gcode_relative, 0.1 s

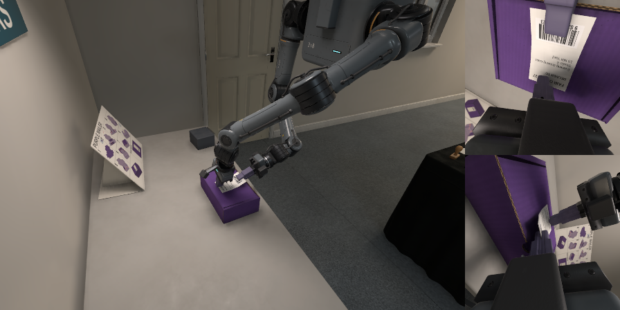R 418 -3 93, 94 2 -34, 34 0 94, 0. L 513 -3 94, 0 -34 -94, -1 94 -34, 0. Base. Camera 818 737 760, -37 -75 -55, -90 43 2

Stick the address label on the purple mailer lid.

T1 G91 G1 X0.0 Y0.0 Z0.0 A0.0 B0.0 C0.0 S0.0
T2 G91 G1 X-0.1 Y0.0 Z-1.8
